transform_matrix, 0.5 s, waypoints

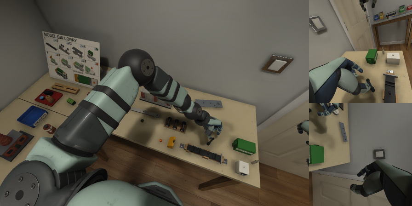R 475 -398 1111, 21 -42 -88, 90 43 1, 15, tips 13 20 105, 13 59 105, 5 36 63, -9 34 55. L 452 -145 963, -31 -34 -89, -74 67 0, 20, tips 13 -17 104, 13 -63 105, 5 -36 62, -8 -34 55. Base. Head 21 55. Camera 123 24 1568, 54 21 -82, 35 -94 0
right matrix: -0.370 0.905 0.210 0.475 0.801 0.426 -0.422 -0.398 -0.471 0.012 -0.882 1.111; gripper: 0.015; thumb: 0.013 0.020 0.105; index: 0.013 0.059 0.105; middle: 0.005 0.036 0.063; ring: -0.009 0.034 0.055
left matrix: -0.595 -0.742 -0.310 0.452 -0.659 0.671 -0.340 -0.145 0.460 0.002 -0.888 0.963; gripper: 0.020; thumb: 0.013 -0.017 0.104; index: 0.013 -0.063 0.105; middle: 0.005 -0.036 0.062; ring: -0.008 -0.034 0.055
base: 0.000 0.000 0.000
head: 0.361 0.951

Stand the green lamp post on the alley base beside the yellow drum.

right matrix: -0.370 0.905 0.211 0.475 0.800 0.426 -0.423 -0.398 -0.472 0.012 -0.881 1.111; gripper: 0.014; index: 0.013 0.058 0.105
left matrix: -0.595 -0.741 -0.310 0.449 -0.659 0.671 -0.340 -0.152 0.460 0.002 -0.888 0.893; thumb: 0.012 -0.016 0.104; index: 0.013 -0.062 0.105; ring: -0.008 -0.034 0.056
